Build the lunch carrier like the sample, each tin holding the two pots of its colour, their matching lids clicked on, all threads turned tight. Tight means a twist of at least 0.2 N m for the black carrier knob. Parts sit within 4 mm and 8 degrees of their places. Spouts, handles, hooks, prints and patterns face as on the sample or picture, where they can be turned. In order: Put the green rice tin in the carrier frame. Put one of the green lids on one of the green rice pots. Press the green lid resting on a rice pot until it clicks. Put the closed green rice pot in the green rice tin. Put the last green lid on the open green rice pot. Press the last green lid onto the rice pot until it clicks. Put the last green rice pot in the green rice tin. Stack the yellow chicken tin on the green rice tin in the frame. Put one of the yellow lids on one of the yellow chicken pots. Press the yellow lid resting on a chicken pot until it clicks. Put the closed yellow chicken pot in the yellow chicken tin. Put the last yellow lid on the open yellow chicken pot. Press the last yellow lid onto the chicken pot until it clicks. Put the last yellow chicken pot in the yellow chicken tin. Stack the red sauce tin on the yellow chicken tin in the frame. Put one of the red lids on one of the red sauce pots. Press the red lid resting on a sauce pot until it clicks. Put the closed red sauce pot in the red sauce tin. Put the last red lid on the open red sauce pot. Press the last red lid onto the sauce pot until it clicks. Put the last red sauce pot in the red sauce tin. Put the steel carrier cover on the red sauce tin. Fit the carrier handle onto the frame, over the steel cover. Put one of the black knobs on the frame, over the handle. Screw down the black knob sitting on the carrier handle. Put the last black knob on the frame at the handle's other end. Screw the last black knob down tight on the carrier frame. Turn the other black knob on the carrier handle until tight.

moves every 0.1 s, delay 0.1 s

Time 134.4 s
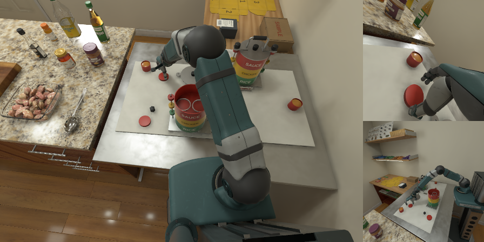C563 R472680417500600500463500593069t515505624i524588625m507589625e510568329 E496562

R500513500t500506500i500495500m500495500
R500507500
Rt500506500i500495500m500495500
Rt500505500i500495500m500495500
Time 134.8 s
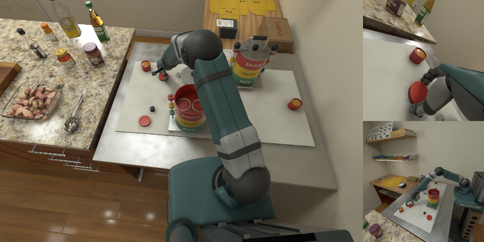C563 R472684417500600500463500593060t515509624i524584625m507585625e509572331 E496562

Rt500504500i500495500m500495500
R500500500t500499500i500499500m500495500
Rt500504500i500499500m500499500
Rt501510500i500497500m500498500
Rt501514499i500495500m500497499
Rm500496499
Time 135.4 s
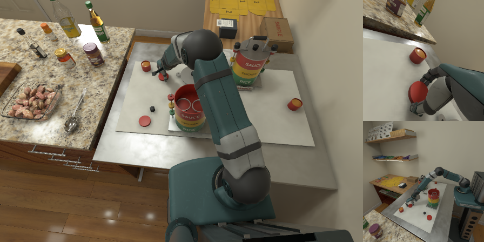C563 R472684417500600500463500593054t515512624i524581625m506582625e509572331 E496562

Rt500512499i499493500m500493499
R500499500i499492499
R500492500501500500500
R497483501502500501500
R489477506505499502500
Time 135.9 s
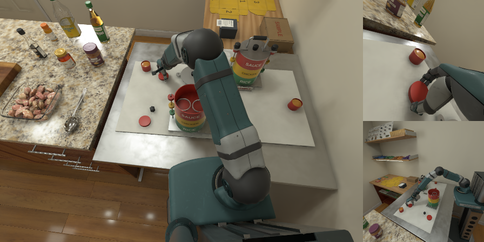C563 R472682417500600501463499593053t515512624i524580625m506581625e510571331 E496562

R479475511507498504500
R470476516510497505500
R465477519511496505500
R463480519511496505500t501513499i499494500
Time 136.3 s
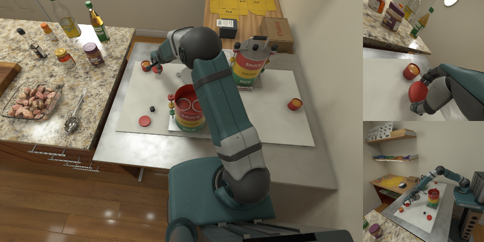C563 R462672423494599512461487591053t515512625i524580625m506581625e508568329 E496562

R464483519510496505500
R470487515509497504500
R479492511506497503500
R489496506
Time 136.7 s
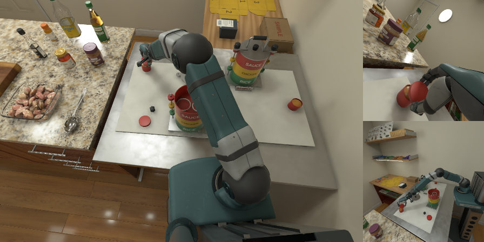C563 R449666430488596524457473586053t515512625i524581626m506581625e504573329 E496562

R495499502502499501500
hold
R500500499
hold
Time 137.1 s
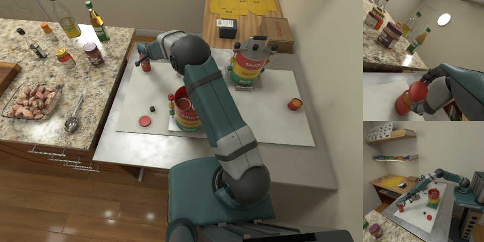C563 R446665431487596526457470585053t515512625i524581626m506581625e502574330 E496562

hold
hold
R500510500
R500519500
R500521500
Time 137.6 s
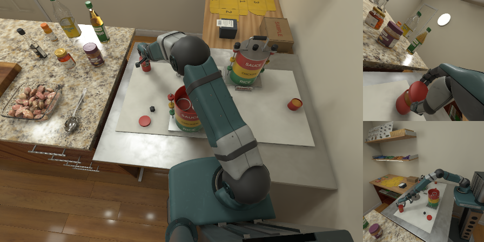C563 R446668431487596526457470585053t515512625i524581626m506581625e502575330 E496562

R500516500
R499508502500500500500
R498504504
R498500506
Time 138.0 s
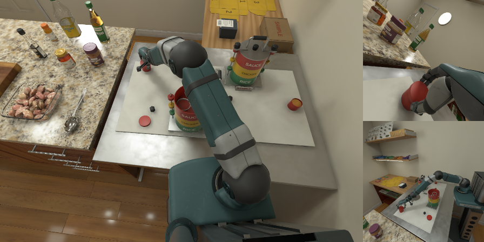C563 R446673432487596526457471585053t515512625i524581626m506581625e501579332 E496562

R498500505499500500500
R498501505495500497500
R497503505490500495500
R497503505488500494500
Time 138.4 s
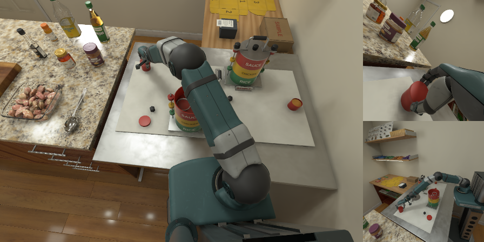C563 R445674434489597522456476586053t515512625i524581626m506581625e501582333 E496562

R498503505488500494500
R498503505488500494500
R498503504489500494500
R499503502493500496500
